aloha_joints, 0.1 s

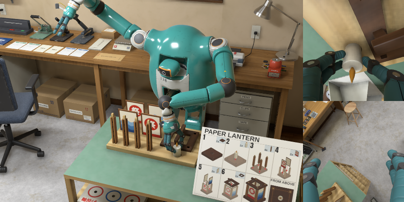R joints 41 120 1 97 -82 87 -25, 405 -522 525, 59 -29 -75, -68 -68 -28, 126, tips 0 -75 146, 12 74 147, -12 74 147. L joints 79 41 -74 88 -116 93 -144, 523 174 64, 16 30 -94, -88 47 0, 31, tips 0 24 145, 12 -23 146, -12 -25 146. Torso joints 482. Base. Camera 1931 698 1221, -78 -36 -51, -40 91 -3
[1.386, 0.713, -1.299, 1.529, -2.023, 1.631, -2.517, 0.24, 0.000, 0.024, 0.145, 0.012, -0.023, 0.146, -0.012, -0.025, 0.146, 0.709, 2.103, 0.019, 1.688, -1.429, 1.511, -0.444, 1.00, 0.000, -0.075, 0.146, 0.012, 0.074, 0.147, -0.012, 0.074, 0.147, 0.482, 0.000, 0.000, 0.000]

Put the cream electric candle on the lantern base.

[1.389, 0.715, -1.297, 1.531, -2.020, 1.634, -2.516, 0.12, 0.000, 0.015, 0.142, 0.012, -0.018, 0.145, -0.012, -0.017, 0.144, 0.710, 2.102, 0.018, 1.688, -1.430, 1.512, -0.444, 1.00, 0.000, -0.075, 0.146, 0.012, 0.074, 0.147, -0.012, 0.074, 0.147, 0.482, 0.000, 0.000, 0.000]
